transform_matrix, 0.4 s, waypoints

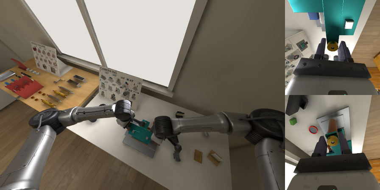R 379 -52 205, 0 0 -100, -91 40 0, 37. L 431 136 204, 0 0 -100, -90 44 0, 37. Base. Camera 233 12 779, 59 9 -80, 16 -99 0
right matrix: -0.404 -0.915 -0.001 0.379 -0.915 0.404 0.005 -0.052 -0.004 0.003 -1.000 0.205; gripper: 0.037
left matrix: -0.444 -0.896 0.003 0.431 -0.896 0.444 0.000 0.136 -0.001 -0.002 -1.000 0.204; gripper: 0.037
base: 0.000 0.000 0.000

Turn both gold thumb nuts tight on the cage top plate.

right matrix: -0.230 -0.973 -0.003 0.378 -0.973 0.230 0.004 -0.052 -0.004 0.004 -1.000 0.204; gripper: 0.024
left matrix: 0.126 -0.992 0.002 0.431 -0.992 -0.126 0.001 0.136 0.000 -0.002 -1.000 0.204; gripper: 0.024
